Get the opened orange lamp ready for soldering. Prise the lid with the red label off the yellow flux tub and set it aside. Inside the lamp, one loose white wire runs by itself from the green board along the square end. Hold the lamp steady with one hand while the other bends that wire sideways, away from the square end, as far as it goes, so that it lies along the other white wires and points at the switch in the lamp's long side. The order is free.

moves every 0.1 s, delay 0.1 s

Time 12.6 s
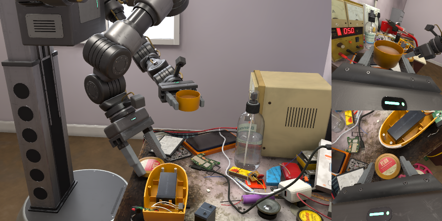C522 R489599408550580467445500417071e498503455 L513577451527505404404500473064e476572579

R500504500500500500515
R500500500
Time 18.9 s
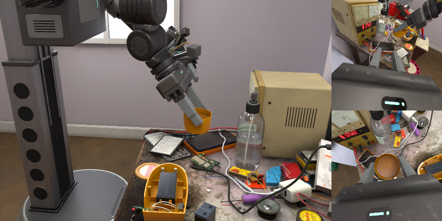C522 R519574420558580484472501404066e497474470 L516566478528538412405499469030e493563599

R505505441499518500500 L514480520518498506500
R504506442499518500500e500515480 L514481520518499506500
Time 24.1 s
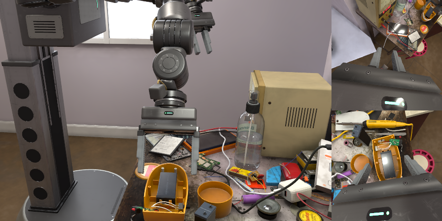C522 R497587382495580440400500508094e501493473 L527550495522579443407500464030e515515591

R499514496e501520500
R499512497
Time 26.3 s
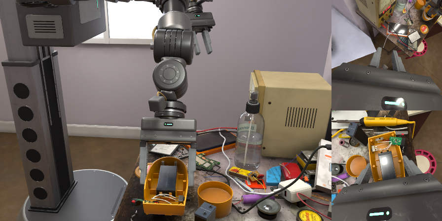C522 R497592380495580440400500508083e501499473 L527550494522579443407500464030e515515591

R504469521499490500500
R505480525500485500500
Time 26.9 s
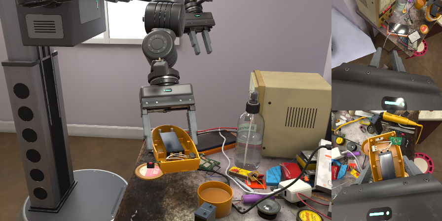C522 R500578394511580441402500481083e501488487 L527550495522579443407500464030e515515591

R506496526500481500500e498494512
R506496526500482500500e498493510
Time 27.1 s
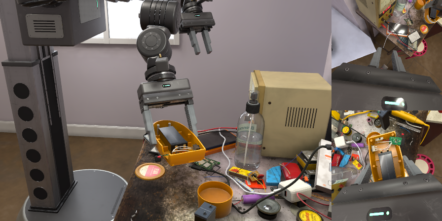C522 R501577399520580443405500468083e500487490 L527550495522579443407500464030e515515591

R506496526500482500500e497490507
R506496527500481500500
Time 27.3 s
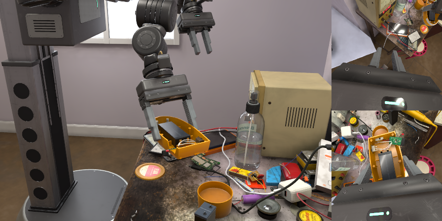C522 R503577406529580447412500453083e500485492 L527550495522579443407500464030e515515591

R506496528500481500500
R506495527500482500500
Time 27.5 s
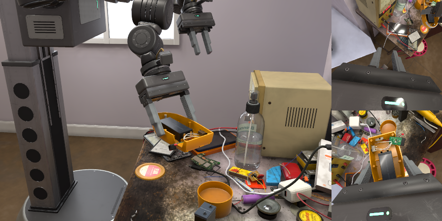C522 R504576412536580451419500441083e499483494 L527550495522579443407500464030e515515591

R505497528500482500500
R505498528501481500500
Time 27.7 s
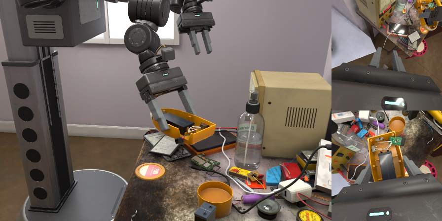C522 R506575417542580456428500431083e499481494 L527550495522579443407500464030e515515591

R505498529501481500500
R505498528500481500500
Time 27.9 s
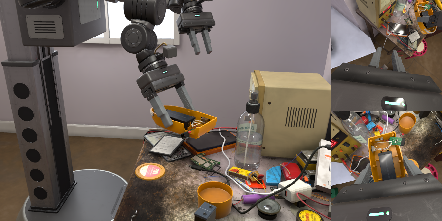C522 R507575423547580462438500421083e498478493 L527550495522579443407500464030e515515591

R505498529500481500500e497482482
R505498530501481500500
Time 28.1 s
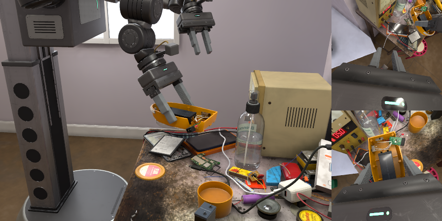C522 R508575429552580469450499414083e498476491 L527550495522579443407500464030e515515591

R505498530501482500500
R505499530501481500500
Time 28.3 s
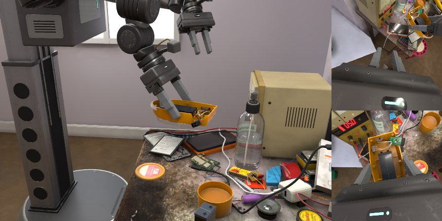C522 R509574436555580476461500408083e497472487 L527550495522579443407500464030e515515591

R504499530500481500500e499494487
R504499531500481500500e500499491 L500500499
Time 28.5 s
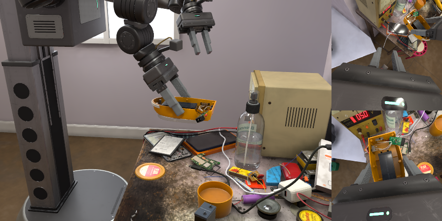C522 R510574442558580484474500403083e497469484 L527550495522579443407500464030e515515591

R504499531500481500500e500499493 L503505493e500496497
R504499531501481500500e500501495 L505511485e500493493
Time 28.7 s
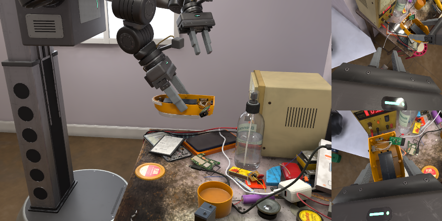C522 R511574448560580492487499401083e497469482 L527551494522579443407500464030e515515591

R504499531501481500500e501504500 L508517477e499490487
R503500531501481500500 L509519472e496495482
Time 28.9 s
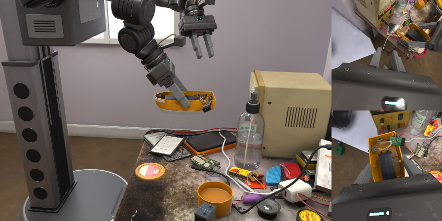C522 R512574455560580500501499400083e497469482 L529553490522579443407500464030e515513589

R503500531501481500500 L511519472
R503499530500482500500 L509519473
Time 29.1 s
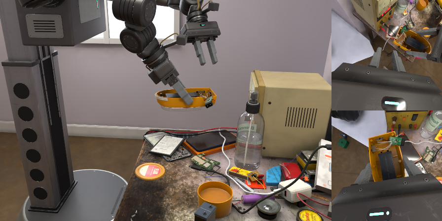C522 R512574461559580509515500401083e497470482 L531558484522579443407500464030e514512585

R503499525500485500500 L507515479
R502499521500488500500 L505510486
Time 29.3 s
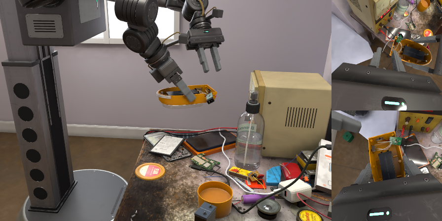C522 R513574467558580516527500404083e497469483 L533561479522579443407500464030e512513580

R500499512500493500500 L503505493
hold
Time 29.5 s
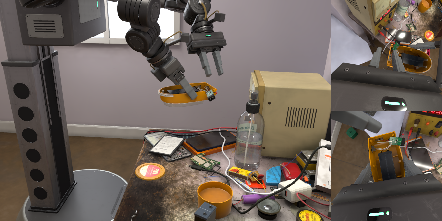C522 R514574471556580521535500406083e497469484 L534563476522579443407500464030e511514577

hold
hold
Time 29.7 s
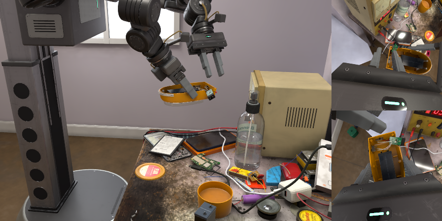C522 R513574471556580521535500406083e496469484 L534564476522579443407500464030e511514576

hold
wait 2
L500508499
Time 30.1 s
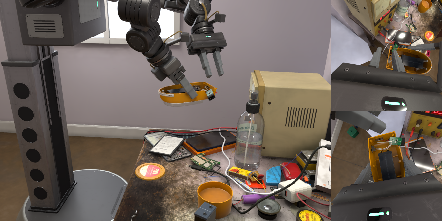C522 R513574471556580521535500406083e496469484 L534563476522579443407500464030e511514577

L500515498500501500500
L500516498
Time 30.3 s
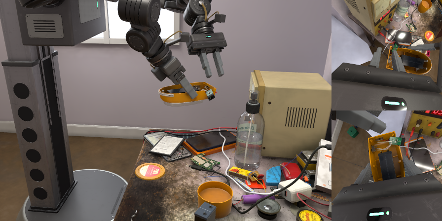C522 R513574471556580521535500406083e496469484 L534564476522579443407500464030e510514576

L500512499
L499509500
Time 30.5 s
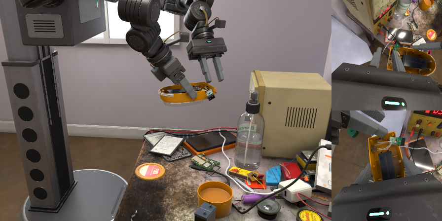C522 R513574471556580521535500406083e496469484 L534568475522579443406500465030e510516576

L499507501
L498504501
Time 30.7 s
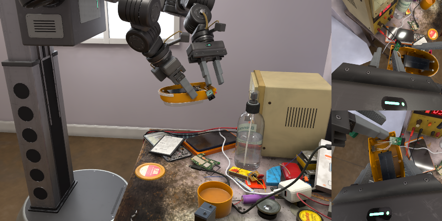C522 R513574471556580521535500406083e496469484 L534570475522579442406500465030e510518576

L496502501
L494501501
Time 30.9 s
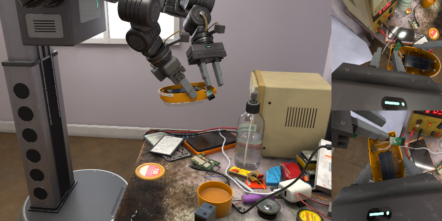C522 R513574471556580521535500406083e496469484 L534571475522579442406500465030e510518576

L494500501
R500499500500500499500 L495500501
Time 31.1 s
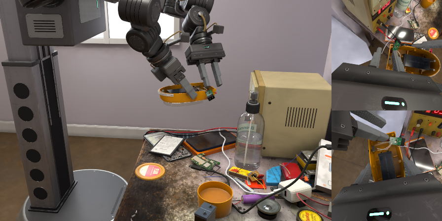C522 R513574471556580521536500407083e496469484 L533571476522579442406500465030e510519577

L495500501
L494500501
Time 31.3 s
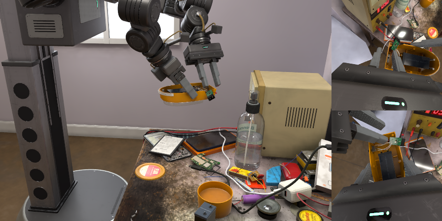C522 R513574471556580521535500406083e497469484 L532571476522579442406500465030e510519577

L494500501
hold
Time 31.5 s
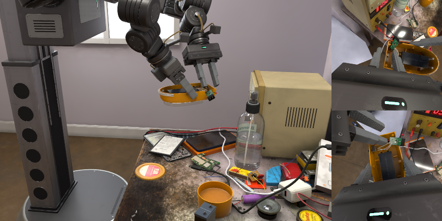C522 R513574471556580521535500407083e497469484 L530572476522579442406500465030e510520577

L499499501
L502497502
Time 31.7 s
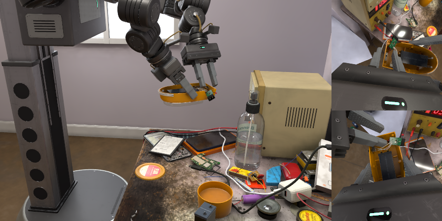C522 R513574471556580521535500407083e497469484 L530572476522579442406500465030e510520577

L505493504
L506484509
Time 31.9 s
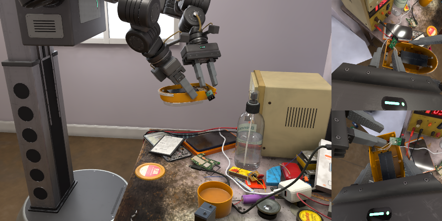C522 R513574471556580521536500407083e497469484 L530571476522579442406500465030e510520578

L504475513
L503475513
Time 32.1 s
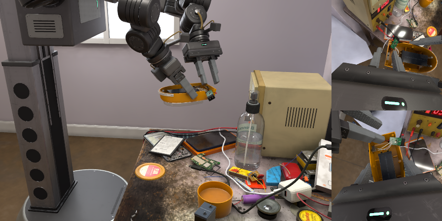C522 R513574471556580521536500407083e497469484 L531570477522579443406500465030e511518579

L501481510
L501490505500500501500
